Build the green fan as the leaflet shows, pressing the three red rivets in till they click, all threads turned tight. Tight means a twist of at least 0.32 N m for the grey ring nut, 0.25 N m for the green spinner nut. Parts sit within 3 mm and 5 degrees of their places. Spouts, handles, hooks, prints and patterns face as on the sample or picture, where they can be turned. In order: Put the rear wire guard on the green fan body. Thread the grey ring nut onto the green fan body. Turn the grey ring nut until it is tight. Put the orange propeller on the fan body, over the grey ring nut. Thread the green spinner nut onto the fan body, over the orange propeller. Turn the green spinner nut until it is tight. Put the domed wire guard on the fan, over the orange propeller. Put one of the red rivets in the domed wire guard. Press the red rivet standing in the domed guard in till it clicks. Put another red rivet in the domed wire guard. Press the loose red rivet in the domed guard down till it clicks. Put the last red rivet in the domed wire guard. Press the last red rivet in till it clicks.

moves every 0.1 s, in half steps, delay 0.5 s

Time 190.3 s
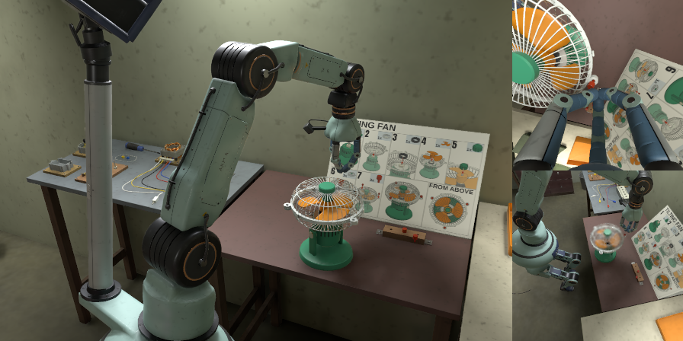C526 R552646539499600499552502585000t500493646i507505646m494505647e493558479

R504504497497534510500t500494500i503503500m497502499
R505506494495556515500t500487500i509506500m490506500
R506506492492572521500t500486500i511507500m488507500
R508508493489580523500i509505501m491505501
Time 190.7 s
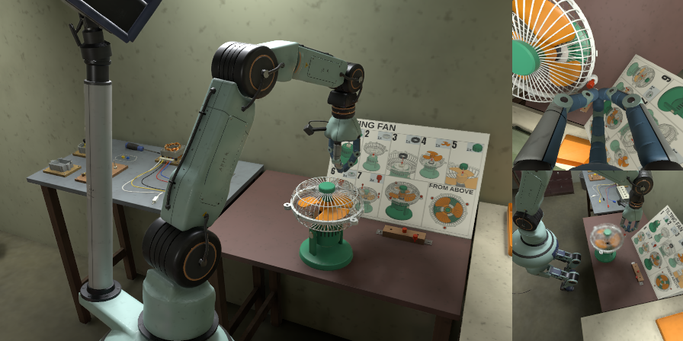C526 R552646539499600499545502589000t500493646i507505646m494505647e493559480

R509512491484580523500t500496501
R508516493481574520500i501500500
R505518494483560516500t500501501i500499500
R503514495488538510500t500501500m500499500
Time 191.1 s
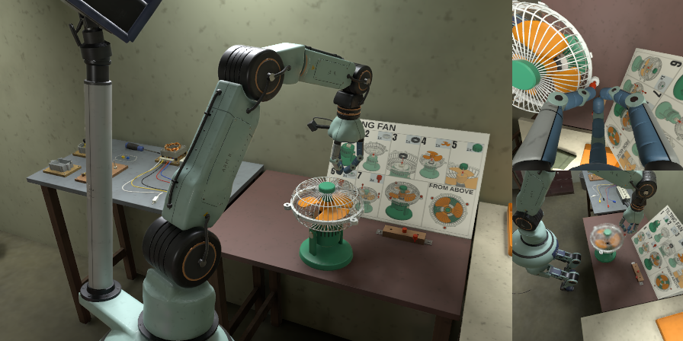C526 R553647538489599498570509570012t500485646i511508646m489508646e496561481

R501506498496516505500
Rt500501500
R500500500i499499500m501499500
hold
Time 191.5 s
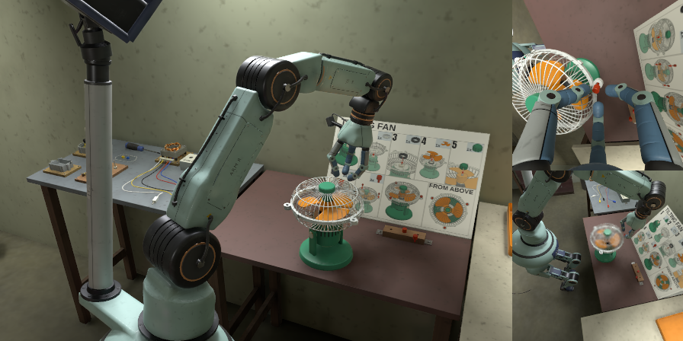C526 R554649537474596496593527525026t500479647i518512647m483511647e504567484

R499504502
R496514503499498497500
R496518505
R495514506
R496510505498500499500
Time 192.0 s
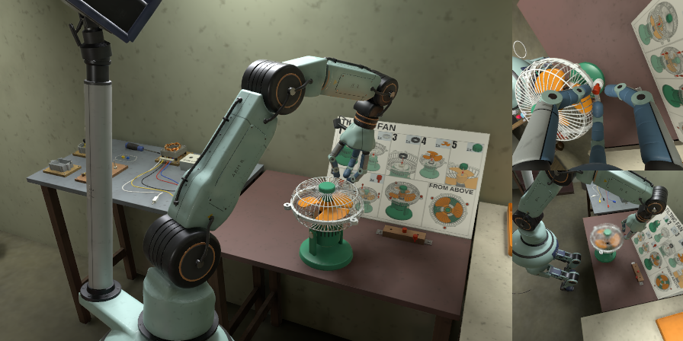C526 R554651536468595496595532506024t500480647i517511647m483510647e507569485

hold
hold
hold
Rt500505500i496497500m505497500
